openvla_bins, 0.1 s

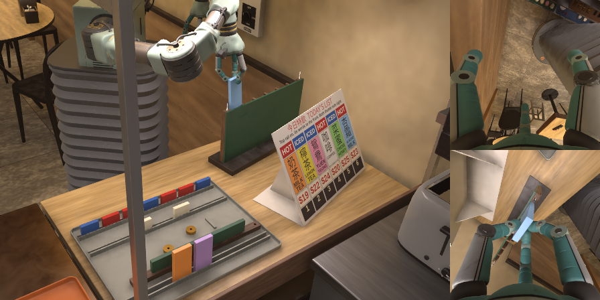R 28 -228 1562, 13 86 49, -70 -27 66, 11, tips 0 -17 146, 10 7 145, -8 7 145. L -98 -456 1967, -5 84 54, -9 53 -84, 142, tips 0 82 147, 71 -41 147, -71 -41 147. Base. Camera 974, 5 -84 -54

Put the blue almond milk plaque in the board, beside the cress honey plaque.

129 131 131 125 126 131 0 128 128 128 128 128 128 128 128 128 128 128 128 128 128 128 255 128 128 128 128 128 128 128 128 128 128 128 128
